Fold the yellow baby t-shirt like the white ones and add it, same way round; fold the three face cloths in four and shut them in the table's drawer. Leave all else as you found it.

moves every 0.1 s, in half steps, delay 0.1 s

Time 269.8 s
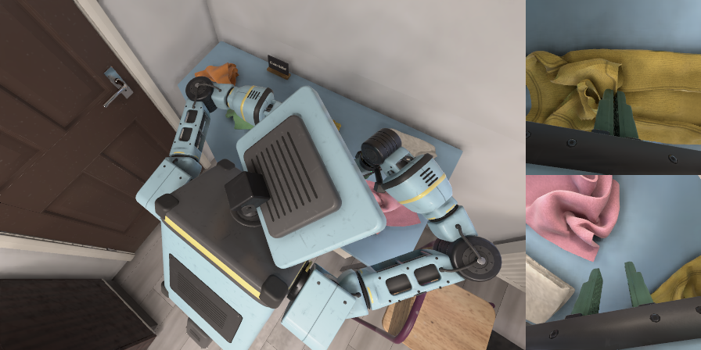C567 R561700327500600500405500468031e600661262 L505721368500600500566500575003e434667398

L505498486500524500500
L508498481500524500500e514492497
L510498477502526500500
L510498473502526500500
L510498473500526500500
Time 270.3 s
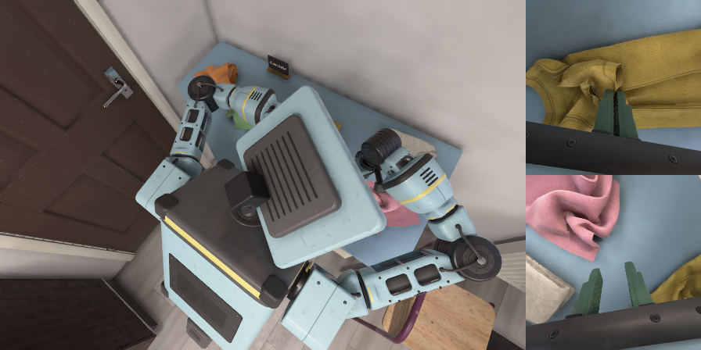C567 R561700327500600500405500468031e600661262 L506720364500600500581500559003e437665397

L510498473498524500500
L508500475500524500500
L508500477500524500500
L508504481500524500500
L507508483500522500500
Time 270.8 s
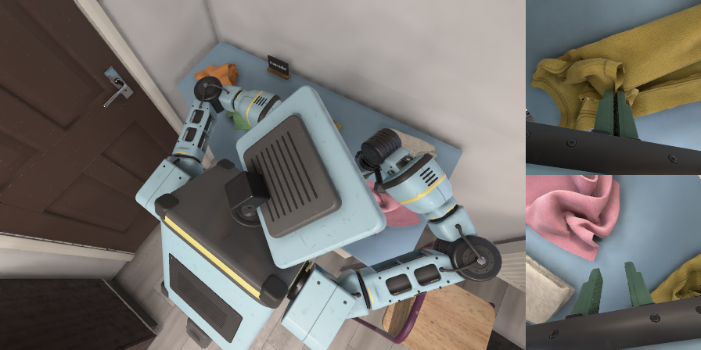C567 R561700327500600500405500468031e600661262 L508720357500600500592500539003e442666396

L507514485500520500500
L505518488500520500500
L505522488500520500500
L505524488500518500500
L503516494500512500500
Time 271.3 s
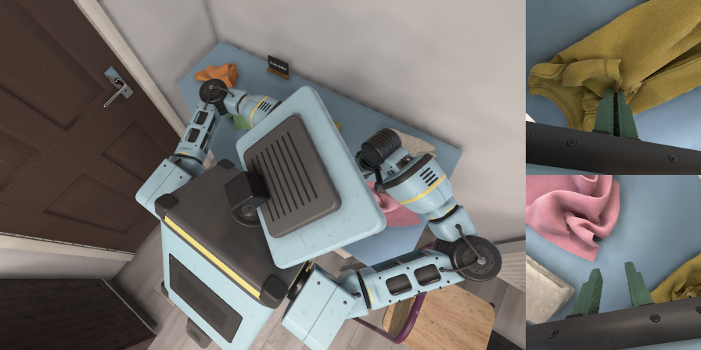C567 R561700327500600500405500468031e600661262 L510724353500600500598500520003e445668395

hold
hold
hold
hold
L498486502500494500500
L495474507500486500500e494480501
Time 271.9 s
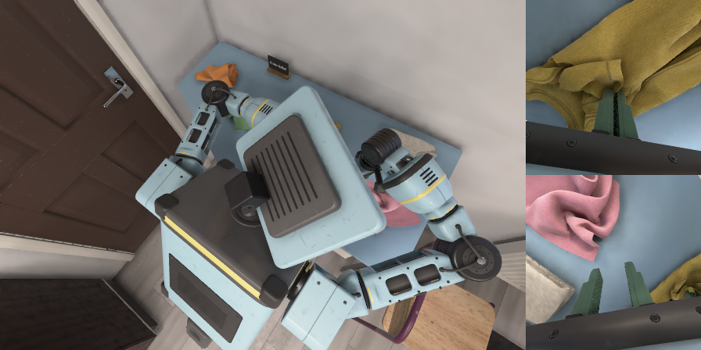C567 R561700327500600500405500468031e600661262 L510726352500600500599500515003e446669394

L493470511500484500500e490474501
L493474511500484500500
L493478515500486500500
L491484517500484500500
L492486521500480500500
